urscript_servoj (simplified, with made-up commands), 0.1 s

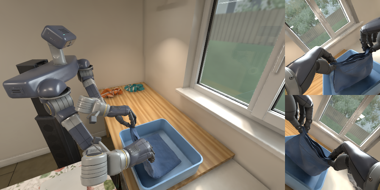R joints 40 49 21 84 57 -115 -50, 479 -423 1077, 35 33 -88, 77 44 47, 0, tips 16 36 125, 22 52 126, 6 50 126, -12 47 122, -28 49 109. L joints -62 67 -24 57 -43 -101 68, 429 -283 1112, 48 -3 -88, -87 -15 -47, 0, tips 14 -39 125, 24 -51 126, 7 -52 127, -12 -47 121, -28 -49 109. Torso joints 592. Base. Camera 440 -788 1542, 7 88 -46, 100 -8 0
right: servoj([0.7023, 0.8605, 0.3716, 1.4579, 0.9978, -2.0098, -0.8798])
right: rq_move(254)
right: set_thumb([0.016, 0.036, 0.125])
right: set_index([0.022, 0.052, 0.126])
right: set_middle([0.006, 0.050, 0.126])
right: set_ring([-0.012, 0.047, 0.122])
right: set_little([-0.028, 0.049, 0.109])
left: servoj([-1.0863, 1.1650, -0.4102, 0.9935, -0.7518, -1.7605, 1.1952])
left: rq_move(255)
left: set_thumb([0.014, -0.039, 0.125])
left: set_index([0.024, -0.051, 0.126])
left: set_middle([0.007, -0.052, 0.127])
left: set_ring([-0.012, -0.047, 0.121])
left: set_little([-0.028, -0.049, 0.109])
set_torso([0.592])
set_base([0.000, 0.000, 0.0000])

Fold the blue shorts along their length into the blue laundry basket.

right: servoj([0.7483, 0.8307, 0.3460, 1.4632, 1.0413, -2.0127, -0.8933])
right: rq_move(255)
right: set_thumb([0.019, 0.066, 0.110])
right: set_index([0.019, 0.033, 0.118])
right: set_middle([0.005, 0.041, 0.121])
right: set_little([-0.028, 0.050, 0.109])
left: servoj([-1.1098, 1.1499, -0.4198, 0.9912, -0.7623, -1.7723, 1.2218])
left: rq_move(254)
left: set_thumb([0.018, -0.069, 0.110])
left: set_index([0.019, -0.036, 0.118])
left: set_middle([0.005, -0.040, 0.121])
set_base([0.000, 0.000, -0.0003])
